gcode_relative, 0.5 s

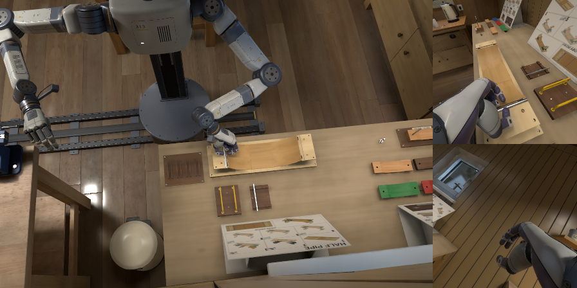R 538 -381 332, 73 29 -62, 57 22 79, 22, tips 15 28 124, 24 65 125, 6 65 125, -10 40 66, -22 39 59. L 557 232 81, 45 -11 -88, 0 -99 12, 6, tips 18 -32 106, 18 -62 108, 7 -44 74, -10 -40 66, -21 -39 60. Base. Camera 1039 123 1528, -35 5 -94, 11 99 1

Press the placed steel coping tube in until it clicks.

T1 G91 G1 X0.0 Y0.0 Z0.0 A0.0 B0.0 C0.0 S22.1
T2 G91 G1 X0.5 Y-0.6 Z3.8 A6.3 B0.1 C-0.5 S5.7
